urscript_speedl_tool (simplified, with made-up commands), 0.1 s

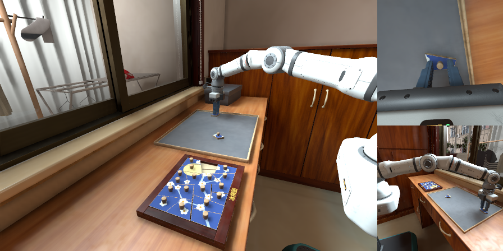R 159 336 1056, -2 100 0, 56 1 83, 25. Camera 369, -1 37 93, 100 3 0

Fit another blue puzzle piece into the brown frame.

speedl(in_tool([0.002, 0.000, 0.014, 0.00, 0.00, 0.00]), a=5)
rq_move(196)
